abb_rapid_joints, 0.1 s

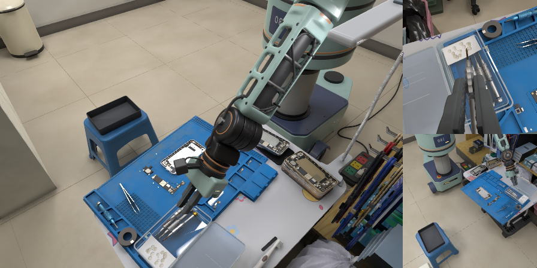R joints -37 90 -29 57 -19 3 -112, 793 248 518, 66 -4 -75, -7 -100 -1, 10. Torso joints 15. Camera 945 521 1083, -44 -55 -71, -77 63 -1
MoveAbsJ [-36.8,89.9,-28.8,57.1,-18.9,2.6,-112.1], vmax, fine, tool0;
g_MoveTo 9.7;
Set_torso [15.0];

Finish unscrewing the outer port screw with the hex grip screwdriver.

MoveAbsJ [-27.8,83.2,-12.9,58.5,-22.1,15.3,-119.9], vmax, fine, tool0;
g_MoveTo 0.0;
